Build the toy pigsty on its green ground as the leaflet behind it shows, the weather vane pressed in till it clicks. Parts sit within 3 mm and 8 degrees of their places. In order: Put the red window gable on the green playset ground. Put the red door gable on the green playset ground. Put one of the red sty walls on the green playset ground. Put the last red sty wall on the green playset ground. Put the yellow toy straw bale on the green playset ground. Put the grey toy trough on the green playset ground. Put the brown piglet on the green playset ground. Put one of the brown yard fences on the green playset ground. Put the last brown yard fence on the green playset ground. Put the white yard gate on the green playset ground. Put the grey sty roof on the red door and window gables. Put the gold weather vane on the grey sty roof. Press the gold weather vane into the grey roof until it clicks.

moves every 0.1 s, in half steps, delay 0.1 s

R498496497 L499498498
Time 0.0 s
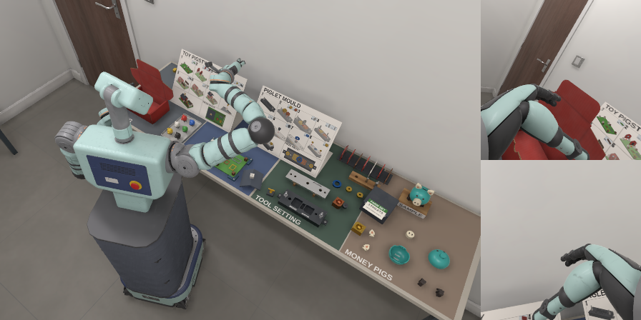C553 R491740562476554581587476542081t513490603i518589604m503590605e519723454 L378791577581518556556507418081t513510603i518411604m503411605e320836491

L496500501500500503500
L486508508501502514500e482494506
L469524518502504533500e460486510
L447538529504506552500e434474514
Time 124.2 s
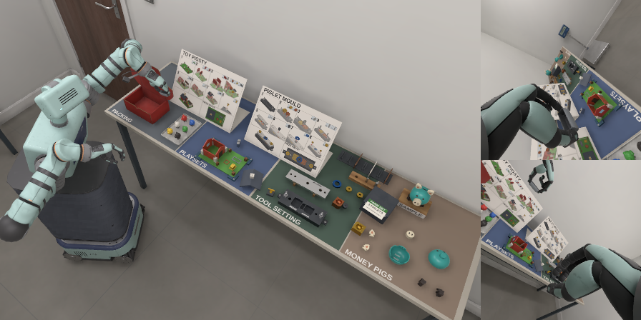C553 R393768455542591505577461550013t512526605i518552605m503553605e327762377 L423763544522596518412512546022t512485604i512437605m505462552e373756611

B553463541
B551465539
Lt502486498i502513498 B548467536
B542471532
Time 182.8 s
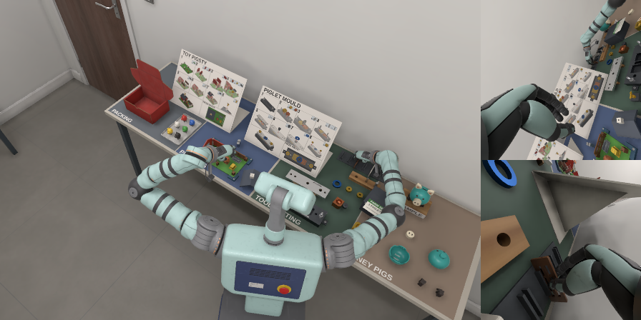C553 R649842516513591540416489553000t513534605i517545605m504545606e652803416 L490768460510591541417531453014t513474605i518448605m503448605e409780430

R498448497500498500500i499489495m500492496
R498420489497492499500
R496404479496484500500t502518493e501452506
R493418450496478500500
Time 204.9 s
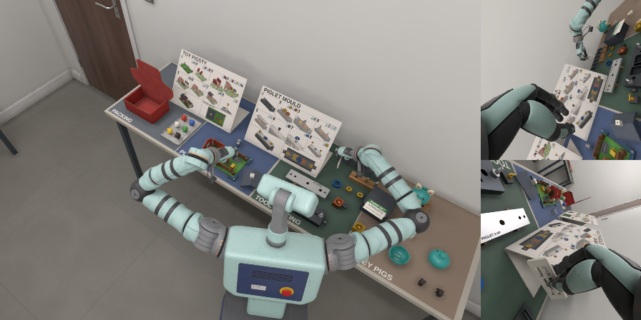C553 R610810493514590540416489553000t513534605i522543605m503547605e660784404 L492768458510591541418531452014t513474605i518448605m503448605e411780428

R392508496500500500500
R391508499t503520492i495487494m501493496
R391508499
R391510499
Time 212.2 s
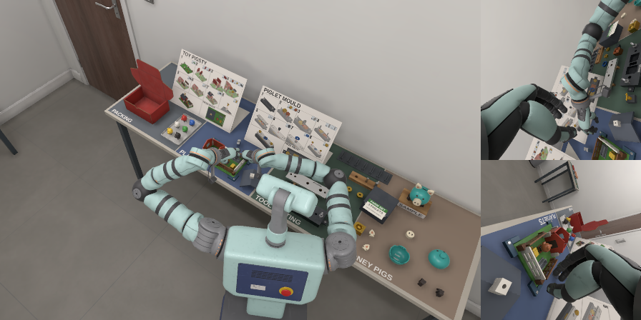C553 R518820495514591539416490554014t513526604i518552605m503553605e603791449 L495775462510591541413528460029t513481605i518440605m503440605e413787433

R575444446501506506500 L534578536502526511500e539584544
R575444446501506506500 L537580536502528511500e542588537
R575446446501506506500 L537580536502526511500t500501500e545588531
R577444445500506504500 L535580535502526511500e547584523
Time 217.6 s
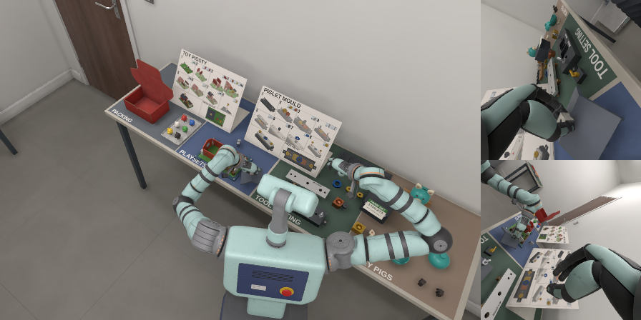C553 R590768446501591542432469567014t513526604i518552605m503553605e661762373 L515830489510593535401505515011t514472604i516448605m503449605e441830445

R498496497 L458452538494462499500
L452462544496462500500t501471486i501521491
L448472546496464500500
L446480550498462501500e488482503
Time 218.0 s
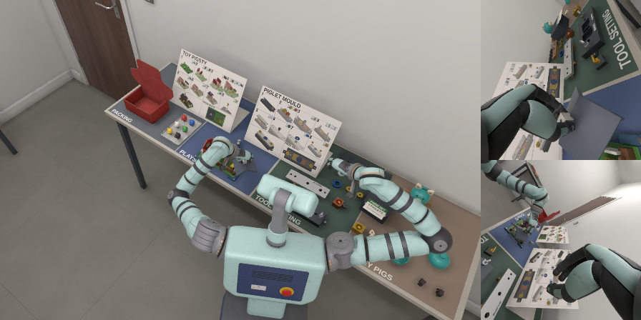C553 R590768446501591542432469567014t513526604i518552605m503553605e661762373 L505820498501595533401506487012t514473604i517448605m503449605e436822446

L446484550498462501500e491486501
L446488550498462501500e493488500
L445490548501462502500
L445494548502462503500
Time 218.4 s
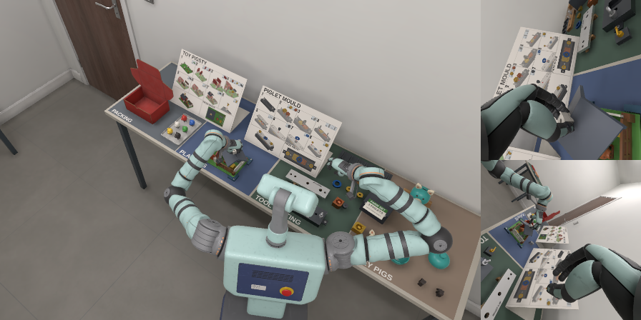C553 R590768446501591542432469567014t513526604i518552605m503553605e661762372 L493818509492595530409505459012t513473604i519448605m503448605e433819446

L444494551502462503500
L444494551504462502500
L446496550507462503500
L448506546507462503500
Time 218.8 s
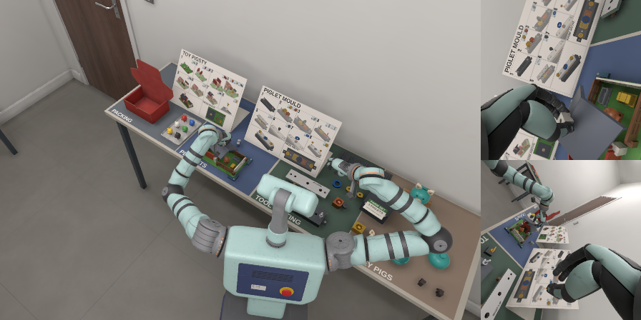C553 R590768446501591542432469567014t513526604i518552605m503553605e661762372 L480817521482595527425504434012t512472604i519448605m503448605e432816447

L454518543507466503500e511514503
L468532529505474504500
L485538514504484502500
L495528503504492502500
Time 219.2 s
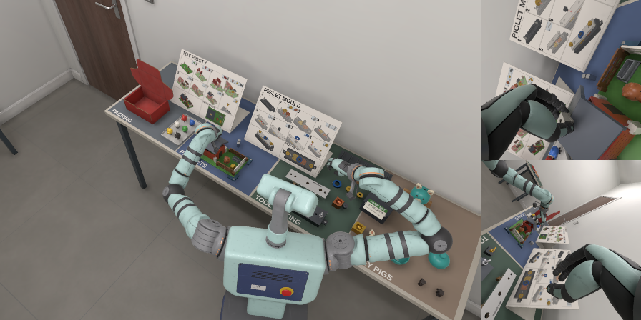C553 R590768446501591542432470567014t513526604i518552605m503553605e661762373 L471822529474593525441505419012t512472604i519448605m503448605e433819446

L499512498
L501502497
L501498497
L501498497
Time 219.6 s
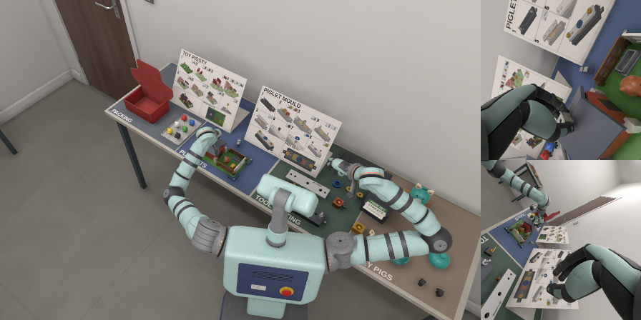C553 R590768446501591542432469567014t513526604i518552605m503553605e661762373 L471825529473593526443506418012t512472604i519448605m503448605e433820446

hold
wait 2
L501498497501500502500t504471486m501512495
L501500494502500503500
L501502494
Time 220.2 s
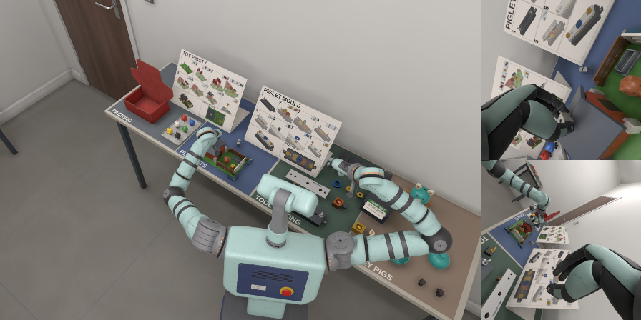C553 R590768446501591542432470567014t513526604i518552605m503553605e661762373 L471826529472592526443506418012t512472604i519448605m504448605e433821445

L501502497
hold
L499500498
L499502498
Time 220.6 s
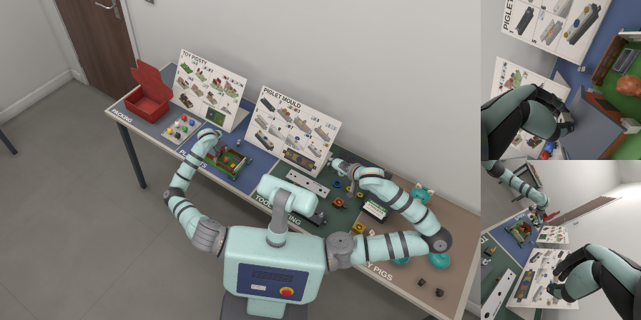C553 R590768446501591542432470567014t513526604i518552605m503553605e661762373 L471827529471592527443506418012t512472604i519449605m504447605e433821445

hold
L499502498t505471486
L498502497
L500500496
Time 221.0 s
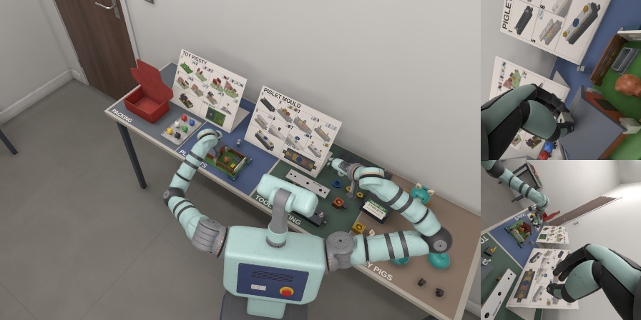C553 R590768446501591542432469567014t513526604i518552605m503553605e661762373 L471828529471592527443506418012t513472604i519449605m504448605e433822445

hold
hold
hold
Lt502484494i498511496m500506497
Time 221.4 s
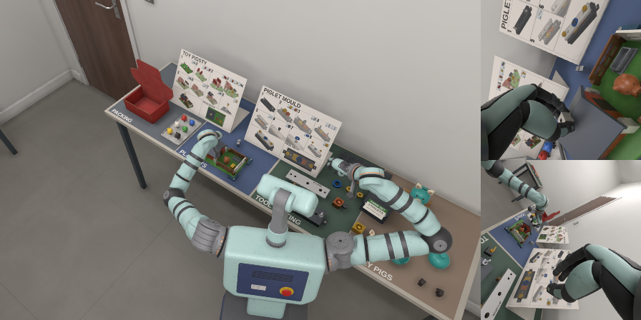C553 R590768446501591542432469567014t513526604i518552605m503553605e661762373 L471828528471592527443506418012t514473604i519448605m504448605e433822445

Lt500499500i500501500m500501500
Lt500501500i500499500m500499500
L499498498t500501500i501498500m500498500
Lt500501500i500498500m500497500
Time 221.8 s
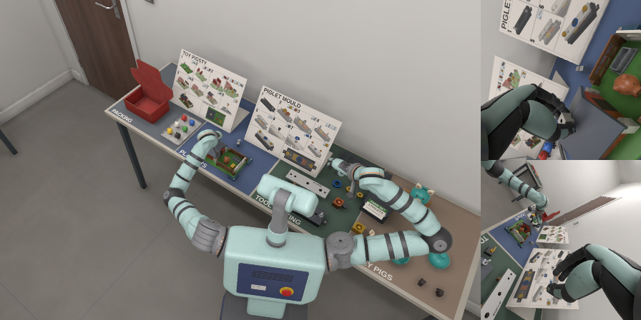C553 R590768446501591542432469567014t513526604i518552605m503553605e661762373 L471828529471592527443506418016t513475605i519447605m504446606e433822445

Lt500502500i500497500m500497500
Lt500508500i500492500m500492500
Lt500507500i499493500m500494500
Li499496500m499496500
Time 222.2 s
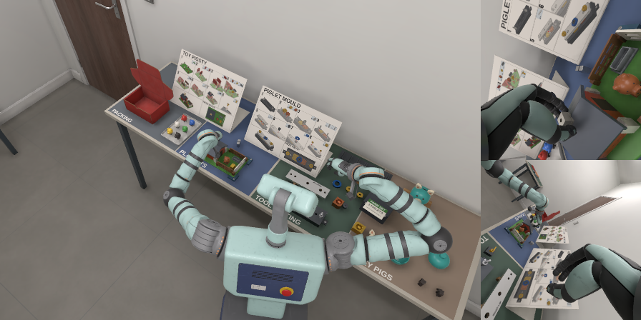C553 R590768446501591542432470567014t513526604i518552605m503553605e661762373 L471828529471592527443506418028t513481605i519440605m504440606e433822445

hold
hold
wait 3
L499476498
L499458491
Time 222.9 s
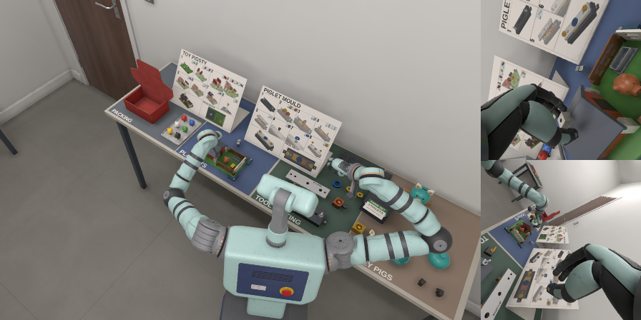C553 R590768446501591542432470567014t513526604i518552605m503553605e661762373 L471827529471592527443506418031t513483605i518439605m503439606e433821445

L495458465
L492464441
L490476443
L492488456
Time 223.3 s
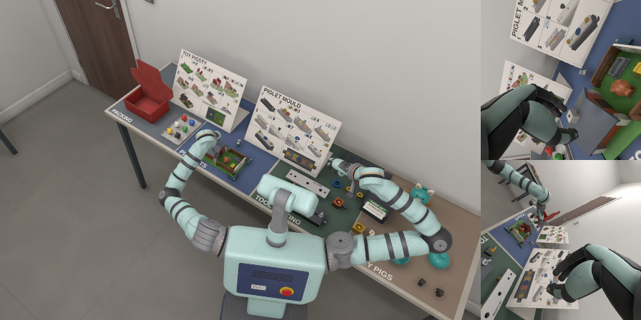C553 R590768446501591542432469567014t513526604i518552605m503553605e661762373 L470820519471592527443506418031t513483605i518439605m503439606e427818442

L496494474
hold
hold
hold
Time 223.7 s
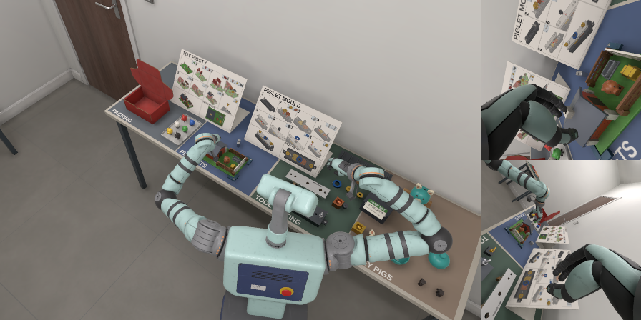C553 R590768446501591542432470567014t513526604i518552605m503553605e661762373 L469819516471592527443506418031t513483605i518439605m503439606e426818441

hold
Lt499503501i499496501m500504498
Lt499511501i498487501m501515489
Lt499521500i496478500m501523474
Lt500524498i496478498m501520466
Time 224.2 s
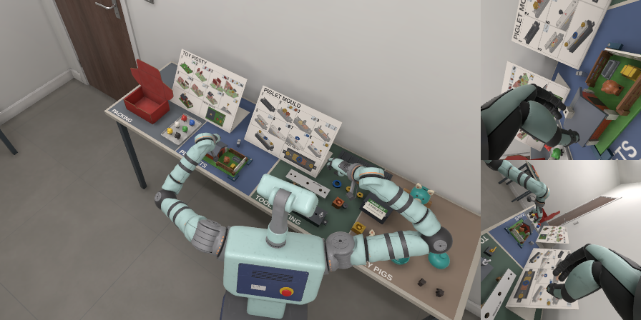C553 R590768446501591542432469567014t513526604i518552605m503553605e661762373 L469819516471592527443506418040t512493606i516426607m504454594e426818441

Li497485497m501510472
hold
Lm501501494
Lm500500496
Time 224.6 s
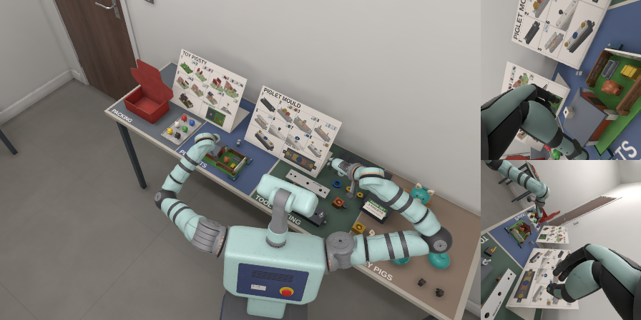C553 R590768446501591542432470567014t513526604i518552605m503553605e661762373 L469819516471592527443506418059t512510604i513412604m505464566e426818441

L502498496t500494501i499503501
L515500486500502500500t500488501i499508501m500499498
L532500476498504501500t500485501i500512501e511510507
L547502466498506501500t500488500i500512500
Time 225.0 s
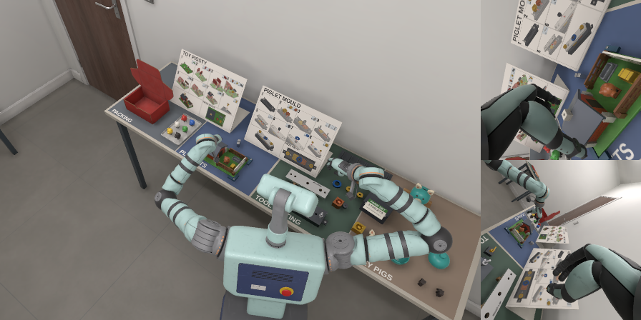C553 R590768446501591542432470567014t513526604i518552605m503553605e661763373 L473820514471592527442505419045t513499605i512420605m505463563e426819441

L556504461498506501500t500490500i500511500
L557502460498506501500t500488500i500512500
L555502459499506498500t500488500i500512500
L555504459499506498500t500494500
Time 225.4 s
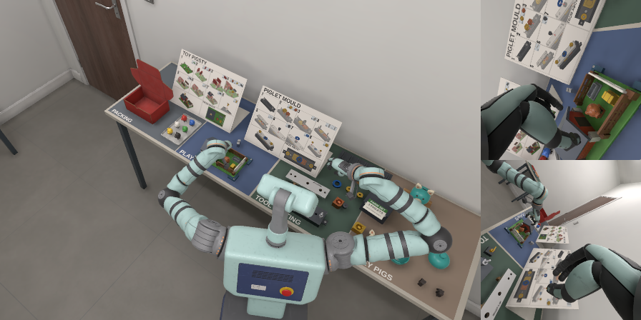C553 R590768446501591542432469567014t513526604i518552605m503553605e661763373 L486821506472592527438505422024t513486605i513434605m505463563e429819443

L557504460497506499500t501494499i501507499m500500499
L557504460498506501500t500501500i500502500e530504519
L556504458498506501500t500499500i500501500e532506518
L556504458497506499500t501489498i501512498m500500499e533502519
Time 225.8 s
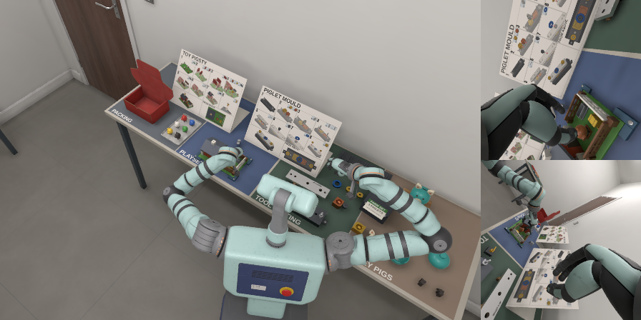C553 R590768446501591542432470567014t513526604i518552605m503553605e661762373 L498823497473592528435503424019t513482605i513439605m505463562e435819447

L556504458497506499500t500498500i500501500m500500501e534500521
L556502461498506501500t500492499i500506499m499500500e537500522
L556502461498506501500t499504501i499496501m500500501
L555504459498506501500
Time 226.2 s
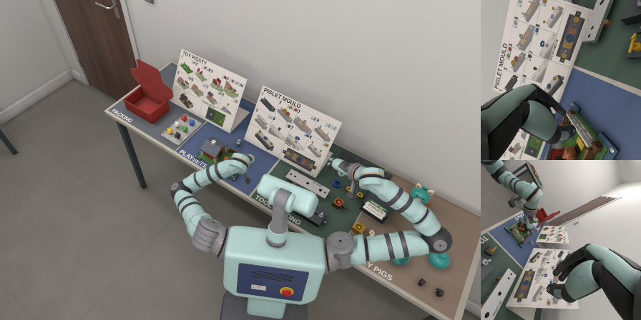C553 R590768446501591542432470567014t513526604i518552605m503553605e661762373 L511824489473592528431502427009t513476604i513445605m505463562e442818452

L556504458499506498500
L556504458499506498500t500502500
L555504459498506501500
L555504459498506501500e553500517
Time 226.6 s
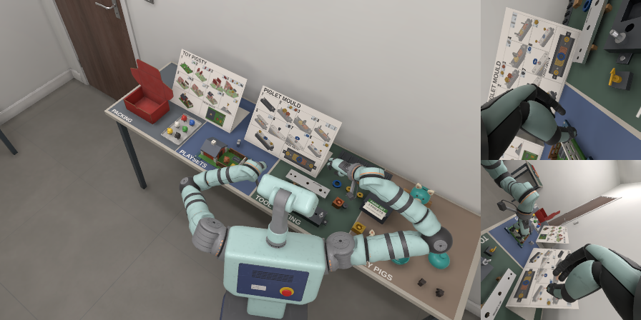C553 R590768446501591542432470567014t513526604i518552605m503553605e661762373 L524826481474592528428501430015t512480605i513442605m505463563e452816457

L555506459497506499500
L553514460497506499500
L549522465498506501500
L535532473500506500500
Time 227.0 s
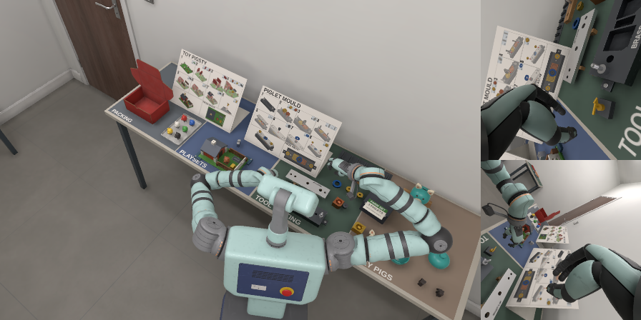C553 R590768446501591542432469567014t513526604i518552605m503553605e661762373 L536830473475593528425500433015t513480604i513442605m505463563e463817460

L520536483
L508526490499502498500e506534487
L500512496e501522490
Le499510494
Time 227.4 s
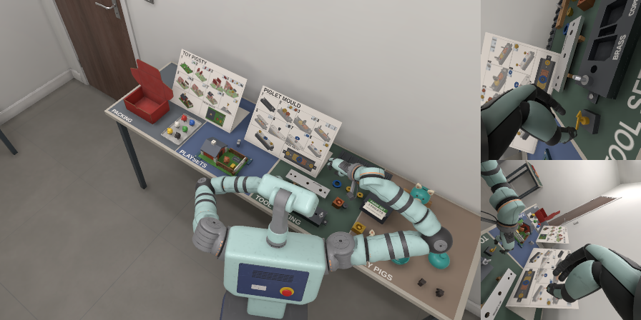C553 R590768446501591542432469567014t513526604i518552605m503553605e661762373 L539836471476593528424500435015t513480604i513442605m505463563e465823457

hold
hold
hold
L497516499
L497532499500502500500t500499500
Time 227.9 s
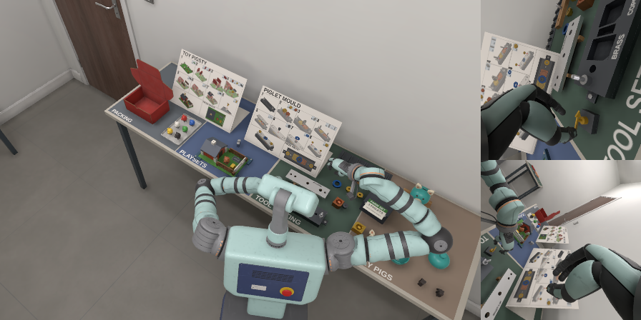C553 R590768446501591542432469567014t513526604i518552605m503553605e661762373 L539836471476593528424500435015t513480604i513442605m505463563e465824456

L499536498t501494499i501505499m500500499
L499530498t500498500i500501500m499500500
L499516498t500495499i500505499m500500499
Lt500501500i500499500m500500501
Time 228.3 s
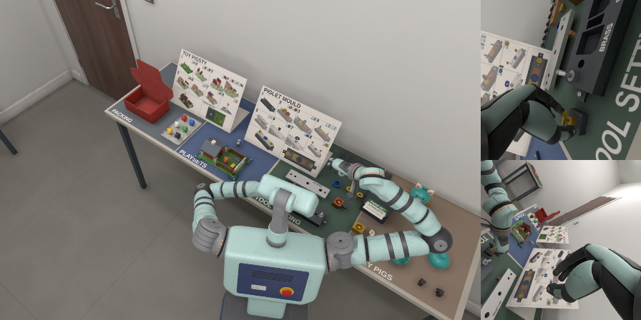C553 R590768446501591542432469567014t513526604i518552605m503553605e661762373 L539844471476593528424500435011t513477604i513444605m505463562e464829454

hold
Lt500500501i500500501
Lt500497501i500503501
Lt500496500
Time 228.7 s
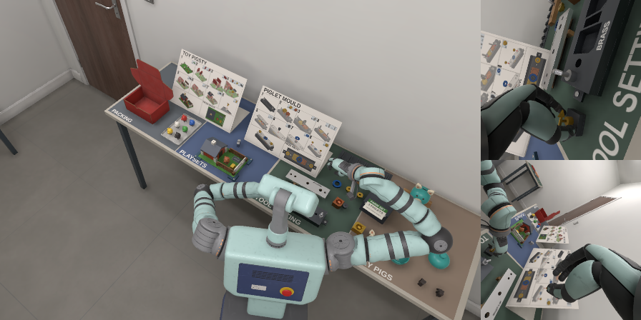C553 R590768446501591542432469567014t513526604i518552605m503553605e661762373 L539844471476593528424500436010t513477605i513445606m505463563e464829454

Lt500500499i500506500
L496498498t500501500i500507500
Lt500502500i501507499m500500499
Li501509499
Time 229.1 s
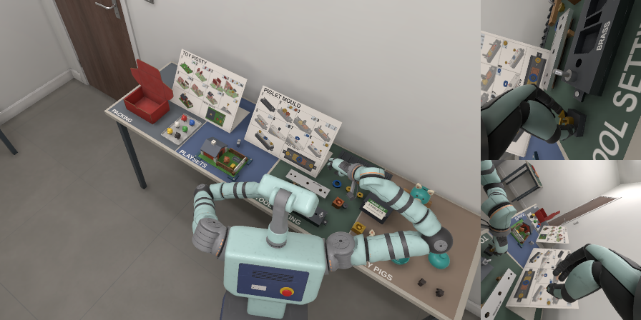C553 R590768446501591542432469567014t513526604i518552605m503553605e661762373 L539844471476593528424500436007t513476605i513449606m505463563e463829454

Li501508499
Lt500499500
Lt501491498i502510496
Lt501485496i502513494m500500497
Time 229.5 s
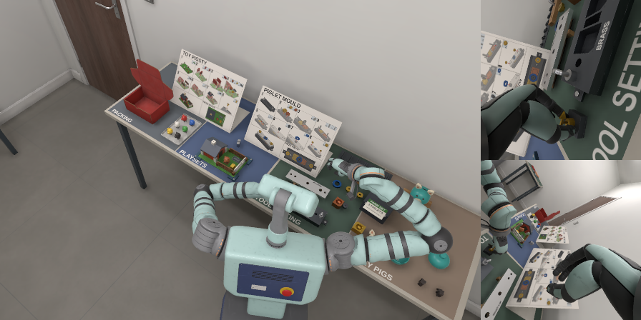C553 R590768446501591542432469567014t513526604i518552605m503553605e661762373 L539844471476593528424500436005t513477605i514455606m505463562e463829454

Lt501484495i502513494
Lt501484495
Lm500500497
Lt502485496
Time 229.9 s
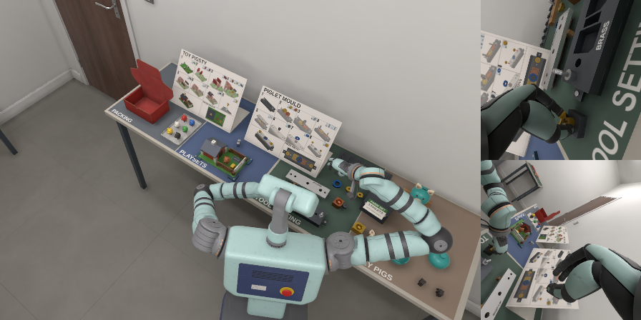C553 R590768446501591542432469567014t513526604i518552605m503553605e661762373 L539844471476593528424500436003t512475604i514455605m505463559e463829454

Lm500500497
Lt502491498i501508497m500500497
hold
Lm500500498
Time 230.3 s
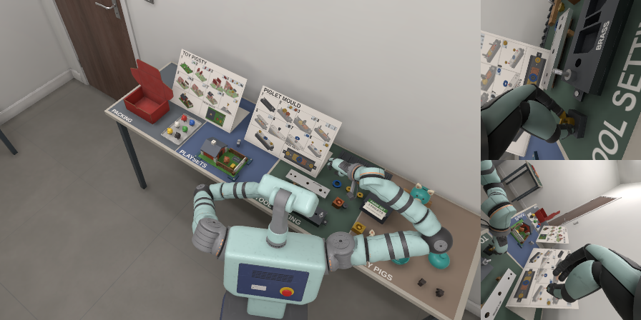C553 R590768446501591542432469567014t513526604i518552605m503553605e661762373 L539844471476593528424500436003t512475605i514455605m505463555e463829454

Lm500500498
L498498501
hold
hold
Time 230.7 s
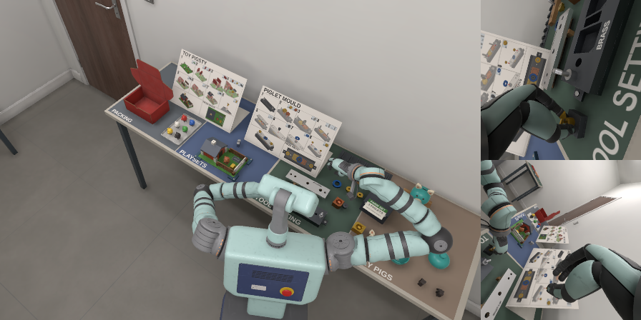C553 R590768446501591542432469567014t513526604i518552605m503553605e661762373 L539844471476593528424500436003t513475605i514455605m505463553e463829454

Lt502489497m500499499
hold
L497488499t502486496i502511496
L497466499t502484495i502513495
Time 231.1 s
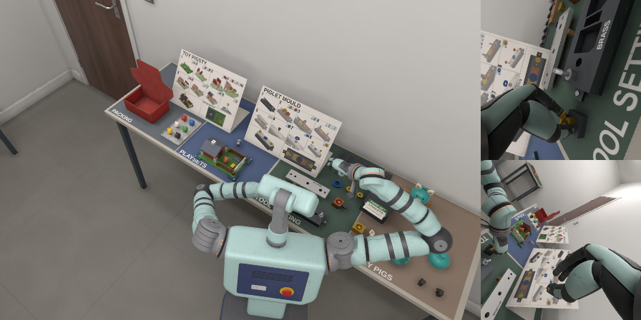C553 R590768446501591542432469567014t513526604i518552605m503553605e661762373 L539844471476593528424500436004t513475604i514455605m505462553e463828454

L486444508t502488497i502511496
L470430523t501492498i501509497
L450432540
L435446554502502499500e443484495
